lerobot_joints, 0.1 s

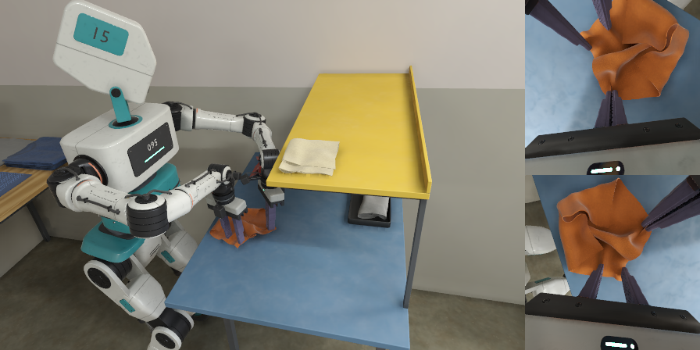R joints 93 15 -103 105 88 -73 15, 377 16 23, 2 9 -100, 97 -24 0, 42. L joints 74 30 -79 92 81 -92 -78, 467 113 14, -6 -6 -100, -66 75 -1, 2. Torso joints 290. Base. Camera 887 -815 841, -36 77 -52, 92 37 -9
{"right_j1.pos": 92.5, "right_j2.pos": 14.6, "right_j3.pos": -102.5, "right_j4.pos": 105.3, "right_j5.pos": 87.9, "right_j6.pos": -72.8, "right_j7.pos": 14.9, "right_grip.pos": 33, "left_j1.pos": 73.6, "left_j2.pos": 30.0, "left_j3.pos": -78.7, "left_j4.pos": 92.1, "left_j5.pos": 80.7, "left_j6.pos": -92.1, "left_j7.pos": -78.5, "left_grip.pos": 2, "t1.pos": 289.5, "forward.pos": 0.0, "left.pos": 0.0, "turn_left.pos": 0.0}

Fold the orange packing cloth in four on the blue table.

{"right_j1.pos": 91.4, "right_j2.pos": 14.5, "right_j3.pos": -103.3, "right_j4.pos": 104.8, "right_j5.pos": 86.7, "right_j6.pos": -72.0, "right_j7.pos": 14.8, "right_grip.pos": 33, "left_j1.pos": 73.1, "left_j2.pos": 30.0, "left_j3.pos": -79.0, "left_j4.pos": 91.7, "left_j5.pos": 80.4, "left_j6.pos": -91.6, "left_j7.pos": -78.8, "left_grip.pos": 0, "t1.pos": 289.1, "forward.pos": 0.1, "left.pos": -0.1, "turn_left.pos": 0.0}
